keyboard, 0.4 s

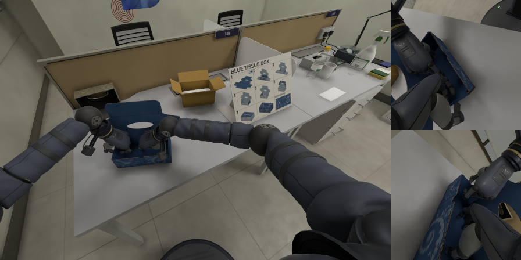R -196 591 408, 0 98 22, -100 -1 3, 48, tips 11 4 124, 14 90 126, 7 44 73, -10 40 65, -21 39 58. L -335 558 375, -48 87 7, -87 -46 -18, 10, tips 17 -28 106, 18 -63 107, 6 -44 70, -10 -40 63, -21 -39 57. Base. Head -12 48. Camera 606, 0 74 67, 100 0 0

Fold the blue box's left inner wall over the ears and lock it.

R> z4 L> a3 r1 s1 x10 thumb 0 -6 -1 index 0 5 -1 middle 0 0 -1 ring 0 -1 -1 little -1 -1 -1
